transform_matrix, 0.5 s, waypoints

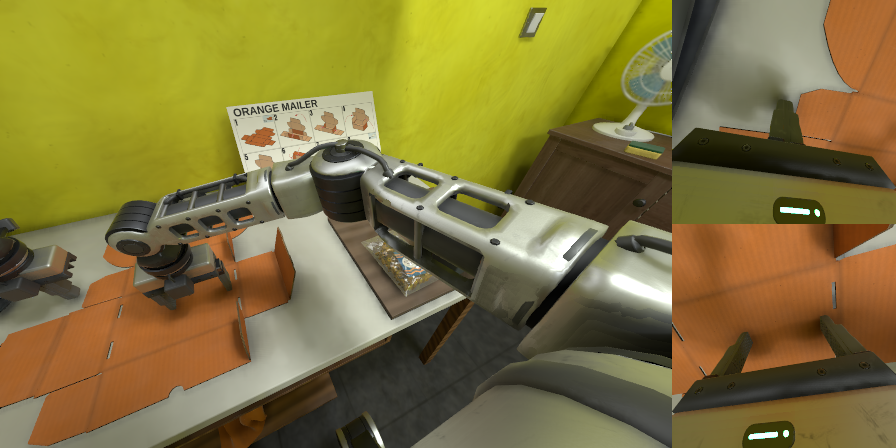R 470 100 16, 14 0 -99, -3 -100 0, 96. L 587 339 18, 21 -1 -98, -4 -100 0, 0. Base. Head -26 42. Camera 114 -37 441, 67 -32 -67, -43 -90 0
right matrix: 0.989 -0.031 0.144 0.470 -0.030 -1.000 -0.004 0.100 0.144 0.000 -0.990 0.016; gripper: 0.096
left matrix: 0.978 -0.039 0.207 0.587 -0.038 -0.999 -0.009 0.339 0.207 0.001 -0.978 0.018; gripper: 0.000
base: 0.000 0.000 0.000
head: -0.448 0.733

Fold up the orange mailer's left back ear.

right matrix: 0.989 -0.031 0.142 0.470 -0.030 -1.000 -0.007 0.099 0.142 0.003 -0.990 0.003
left matrix: 0.977 -0.039 0.211 0.587 -0.039 -0.999 -0.007 0.323 0.211 -0.001 -0.978 0.020
